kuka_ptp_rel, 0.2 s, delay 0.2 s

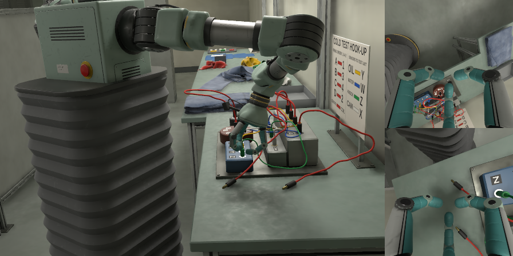R joints 72 79 -105 124 116 -81 77, 239 -339 121, -32 25 -92, 91 -20 -37, 26, tips 0 -21 133, 18 11 133, -18 11 132. L joints 105 56 -82 116 134 -123 -38, 474 291 411, 26 4 -97, 74 64 22, 22, tips 0 19 133, 16 -9 133, -17 -10 133. Torso joints 499. Base. Camera -751 -934 561, 75 59 -29, 60 -80 -8

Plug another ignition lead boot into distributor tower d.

R: PTP_REL {A1 -1.65, A2 -1.04, A3 -0.14, A4 -1.59, A5 -1.21, A6 1.84, A7 -1.10}
L: PTP_REL {A1 0.03, A2 0.04, A3 0.00, A4 0.08, A5 0.02, A6 0.00, A7 0.04}
L: GRIP(22.9)
